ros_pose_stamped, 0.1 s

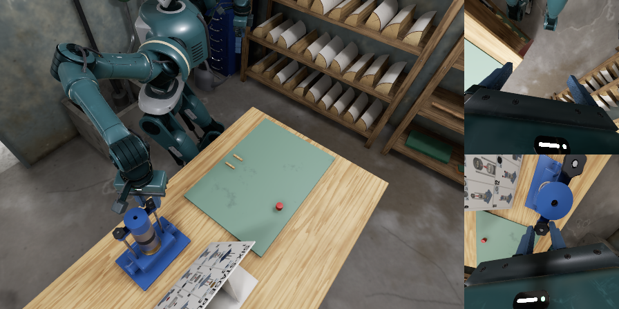R 149 -675 261, 0 0 -100, -99 -12 0, 30. L 271 98 273, 0 0 -100, 0 100 0, 110. Base. Camera 401 -994 937, -8 60 -79, 99 16 2
right_pose: {position: {x: 0.1487, y: -0.6749, z: 0.2614}, orientation: {x: -0.750, y: 0.662, z: -0.001, w: 0.001}}
right_gripper: {position: 0.0296}
left_pose: {position: {x: 0.2714, y: 0.0976, z: 0.2727}, orientation: {x: 0.000, y: -1.000, z: 0.000, w: 0.000}}
left_gripper: {position: 0.1100}
base: {forward: 0.0000, left: 0.0000, turn_left: 0.000}

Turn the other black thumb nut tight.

right_pose: {position: {x: 0.1487, y: -0.6747, z: 0.2613}, orientation: {x: -0.683, y: 0.730, z: -0.001, w: 0.001}}
right_gripper: {position: 0.0183}
left_pose: {position: {x: 0.2713, y: 0.0976, z: 0.2727}, orientation: {x: 0.000, y: -1.000, z: 0.000, w: 0.000}}
base: {forward: -0.0002, left: -0.0001, turn_left: 0.000}
